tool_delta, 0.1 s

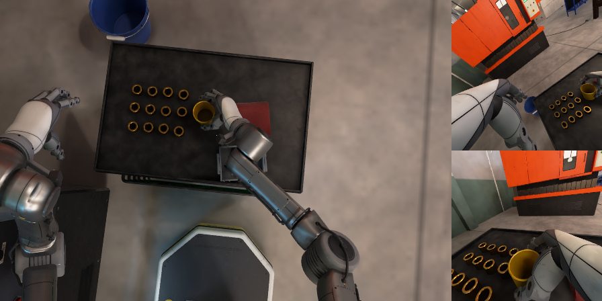R -64 1068 210, -68 74 1, 2 0 100, 63, tips 12 7 134, 26 86 135, 7 88 135, -11 85 132. L -334 736 111, 0 100 0, -11 0 -99, 104, tips 9 10 133, 25 -112 135, 6 -113 135, -11 -113 131. Camera 1869, 1 100 8, 100 -1 0

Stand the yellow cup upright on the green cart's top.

R500500500500500500513t499496500i499511500m500511501r500512500 L500500500500500500500
